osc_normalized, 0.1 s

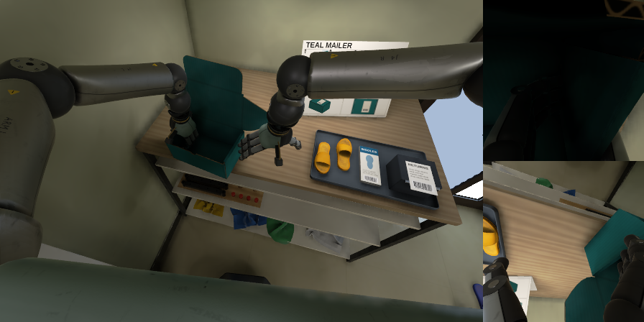R 548 -42 962, 26 5 -96, -20 98 0, 126, tips 0 -94 132, 23 93 135, 0 93 135, -23 93 135. L 648 292 856, 14 17 -98, 34 92 21, 4, tips 0 14 144, 23 -9 143, 0 -8 143, -23 -7 143. Base. Head 6 54. Camera 127 8 1482, 58 6 -82, 10 -99 0

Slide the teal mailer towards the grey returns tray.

[0.000, 0.000, 0.000, 0.000, 0.000, 0.000, -1.00, 0.000, 0.000, 0.000, 0.000, 0.000, 0.000, 0.000, 0.000, 0.000, 0.000, 0.000, 0.000, 0.000, 0.000, 0.000, 0.000, 0.000, 0.000, 1.00, 0.000, 0.000, 0.000, 0.000, 0.000, 0.000, 0.000, 0.000, 0.000, 0.000, 0.000, 0.000, 0.000, 0.000, 0.000, 0.000, 0.000]
